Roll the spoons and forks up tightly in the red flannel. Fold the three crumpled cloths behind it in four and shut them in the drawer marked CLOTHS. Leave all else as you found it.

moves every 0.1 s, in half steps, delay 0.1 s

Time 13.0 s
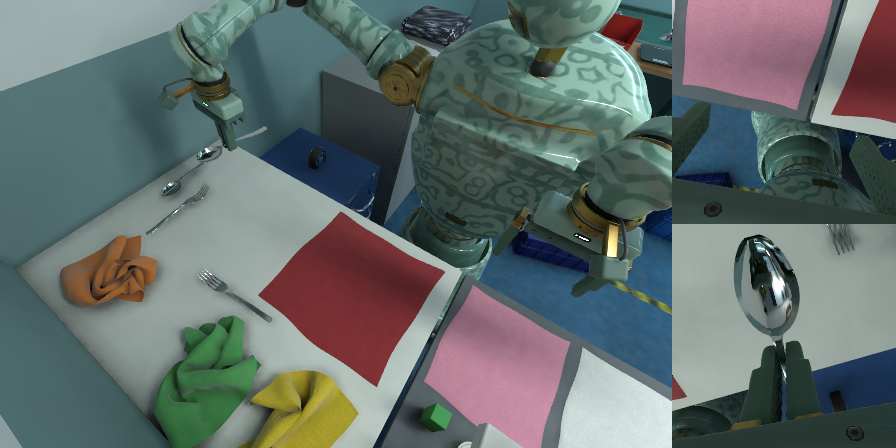C553 R444615390500600500426500567006e481552452 L583605307500600500419500558110e650551281

R520530522e488586540
R522528506e480604523 L500498500500500500500
R519520495502498499500e478612507
R512512493500496500500e479610493 L500500500
R506508495501496502500e487584490
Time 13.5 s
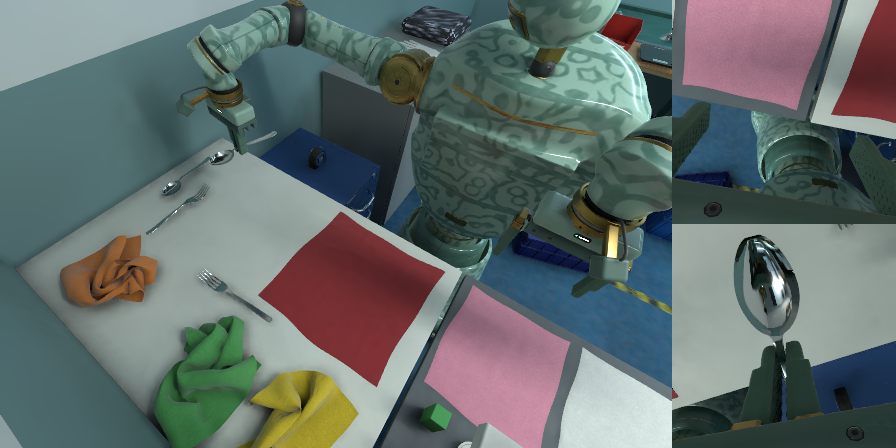C553 R449622394501600499427501568006e478575460 L583605307500600500419500558110e650551281

R506506495
R511506491500496500500
R515504486500494500500
R518508481500492500500 Le499498498
R518510471500488500500
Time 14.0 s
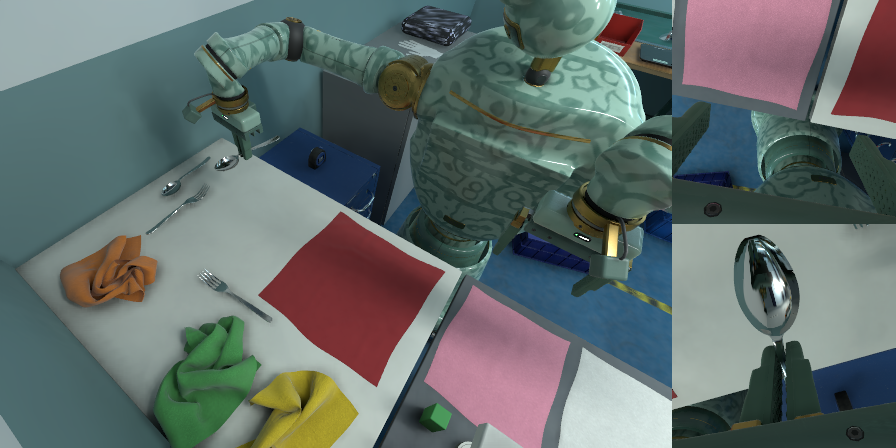C553 R452624391500600500424500565006e476584458 L583605308500600500419500558110e650552281

R523502467498486501500
R528506461497484500500e499426470
R526500452499480498500
R529492450497478500500
R531488448497476500500
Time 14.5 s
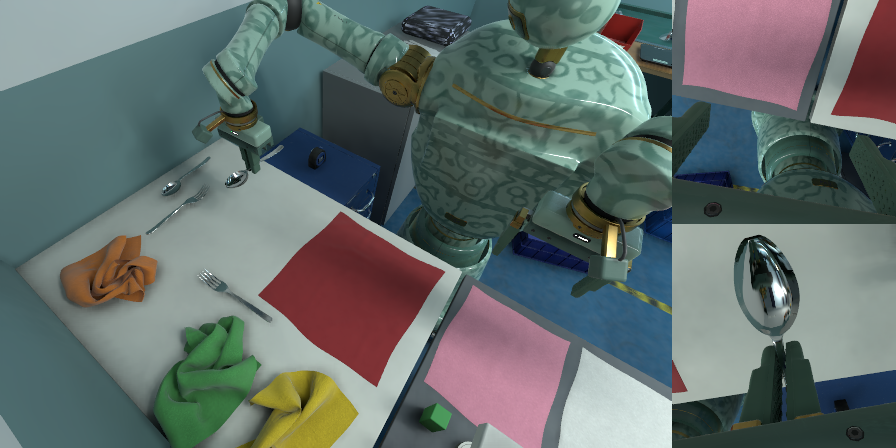C553 R458625381500600501415500553006e476564452 L583605307500600500419500558110e650550281

R531482445497474500500
R531476445499474498500
R531470448499474498500
R530466451497474500500
R528462455497474500500
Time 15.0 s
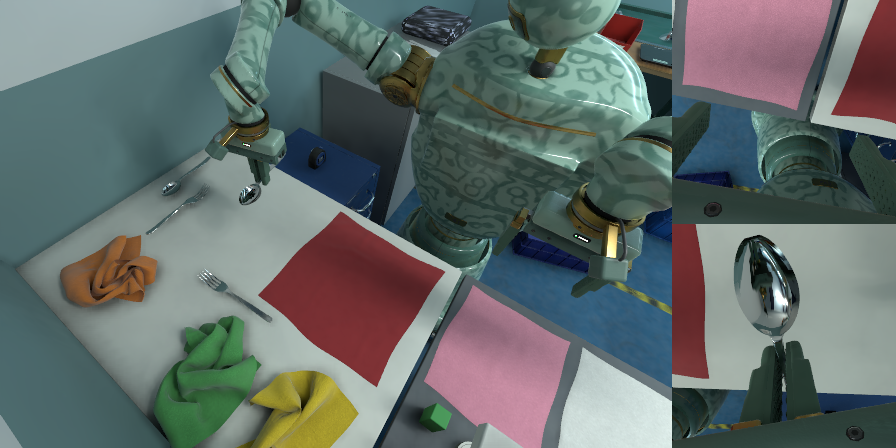C553 R466620367501600500405501531006e476553439 L583605307500600500419500558110e650551281

R525460460500476500500
R523458467500478500500
R521458471500480500500
R516460478499484498500
R514462482499486498500
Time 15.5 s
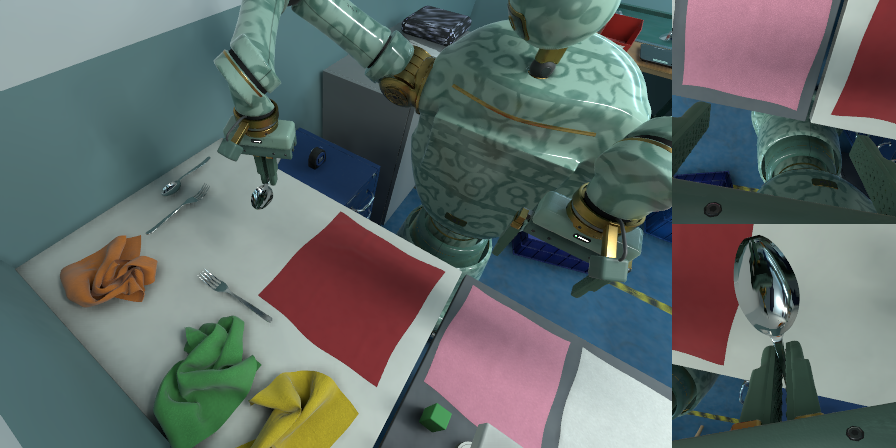C553 R472609358500600500401500511006e478545430 L583605307500600500419500558110e650551281

R510466487498488501500
R508468491498492501500
R505474494500494500500
R502480496
R503486498500496500500
